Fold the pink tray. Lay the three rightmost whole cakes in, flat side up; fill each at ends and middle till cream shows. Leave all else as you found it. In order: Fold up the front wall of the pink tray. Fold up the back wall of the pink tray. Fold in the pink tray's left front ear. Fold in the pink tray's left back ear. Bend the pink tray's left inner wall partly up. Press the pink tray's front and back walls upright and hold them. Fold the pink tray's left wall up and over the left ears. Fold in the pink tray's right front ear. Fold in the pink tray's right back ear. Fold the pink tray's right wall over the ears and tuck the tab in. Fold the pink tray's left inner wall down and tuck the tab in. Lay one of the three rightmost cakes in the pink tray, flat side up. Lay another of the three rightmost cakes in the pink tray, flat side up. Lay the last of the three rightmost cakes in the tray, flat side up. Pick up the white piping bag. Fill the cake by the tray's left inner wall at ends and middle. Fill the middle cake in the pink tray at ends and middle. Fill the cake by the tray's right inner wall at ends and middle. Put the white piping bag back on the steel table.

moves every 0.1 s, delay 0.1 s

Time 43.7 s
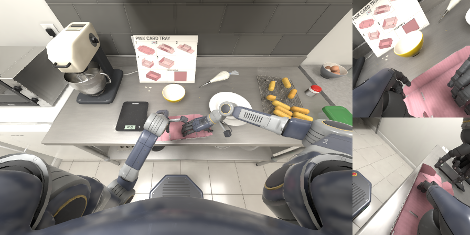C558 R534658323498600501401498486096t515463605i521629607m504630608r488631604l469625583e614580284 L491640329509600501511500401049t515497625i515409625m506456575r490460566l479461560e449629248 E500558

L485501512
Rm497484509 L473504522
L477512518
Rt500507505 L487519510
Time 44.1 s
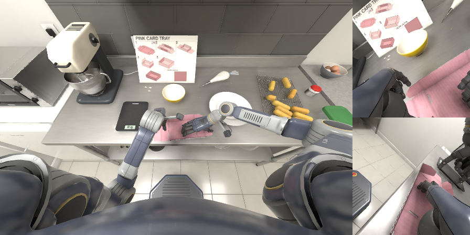C558 R534658323498600501401498486096t515463605i521629607m504630608r488631604l469625583e614580284 L485641334509600501511500401049t515497625i515409625m506456575r490460566l479461560e450629249 E500558

L494522504
L498521500
Rm497484509 L499515495
L500508490
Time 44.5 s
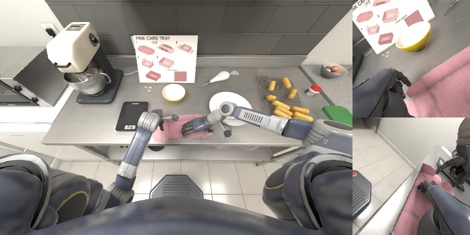C558 R534658323498600501401498486096t515463605i521629607m504630608r488631604l469625583e614580284 L482650336509600501511500401049t515497625i515409625m506456575r490460566l479461560e449629245 E500558

L502503485
Rt500506505 L503501483
L507500484
L512501486
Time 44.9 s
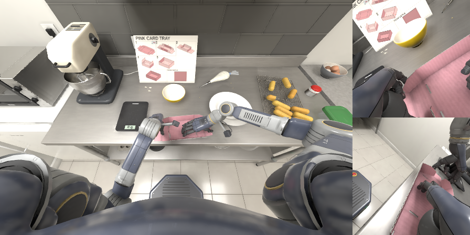C558 R534658323498600501401498486096t515463605i521629607m504631608r488631604l469625583e614580284 L483652330509600501511500401049t515497625i515409625m506456575r490460566l479461560e447629238 E500558

L516501491i501501501
Rt499506505 L519501495
L522500500
L522500503i500501500
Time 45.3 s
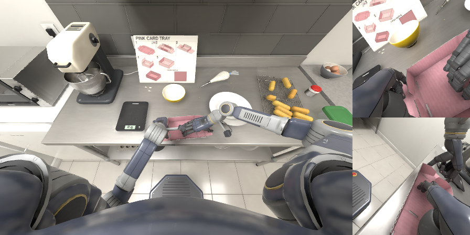C558 R534658323498600501401498486096t515463605i521629607m504630608r488631604l469625583e615580284 L490652325509600501511500401049t515497625i515409625m506456575r490460566l479461560e446629238 E500558

L519500507t501495500i500507500m500500499l500500499
L515500510t502486500i501515500m500500497r500500497l500500497
L509501511t502478499i502522499
L504502510t501487499i501511499m500500497r500500497
